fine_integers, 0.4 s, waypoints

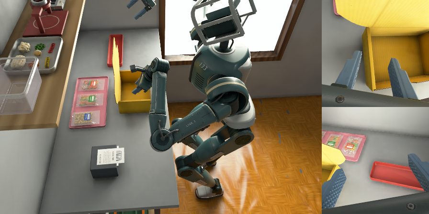R 422 -425 324, 79 24 -56, 36 -92 11, 97. L 417 42 203, 51 -28 -81, -29 -95 15, 42. Base. Camera 373 991 1117, -5 -67 -74, -100 7 0
42243,-42485,32424,-26478,-5840,-14298,9700,41722,4233,20315,27694,-3463,8306,4239,0,0,0

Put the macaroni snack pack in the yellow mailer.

43907,-38804,27837,-22057,-10293,-12894,9643,41241,1875,13448,30799,-194,5788,4239,-4,4,0
